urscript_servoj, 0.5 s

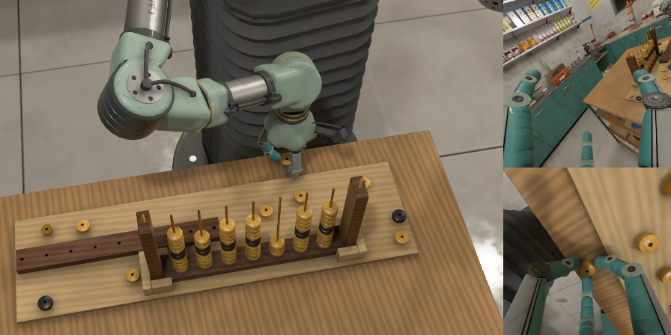R joints 85 27 -114 126 -135 86 -36, 346 -94 835, 0 0 -100, 42 -91 0, 27, tips 0 -21 147, 19 11 147, -19 11 147. L joints 16 35 35 118 -110 95 -149, 463 328 1140, 67 -74 -7, -74 -67 -4, 142, tips 0 82 147, 71 -41 147, -71 -41 147. Torso joints 383. Camera 1042 -401 2013, -50 17 -85, 31 95 0
servoj([1.4892, 0.4646, -1.9878, 2.2060, -2.3505, 1.4926, -0.6248]) # right
rq_move(206) # right
set_thumb([0.000, -0.021, 0.147]) # right
set_index([0.019, 0.011, 0.147]) # right
set_middle([-0.019, 0.011, 0.147]) # right
servoj([0.2719, 0.6141, 0.6072, 2.0675, -1.9145, 1.6527, -2.6069]) # left
rq_move(0) # left
set_thumb([0.000, 0.082, 0.147]) # left
set_index([0.071, -0.041, 0.147]) # left
set_middle([-0.071, -0.041, 0.147]) # left
set_torso([0.383])

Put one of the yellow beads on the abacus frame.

servoj([1.4882, 0.4648, -1.9880, 2.2052, -2.3500, 1.4917, -0.6255]) # right
rq_move(244) # right
set_thumb([0.000, -0.013, 0.145]) # right
set_index([0.010, 0.006, 0.144]) # right
set_middle([-0.011, 0.006, 0.144]) # right
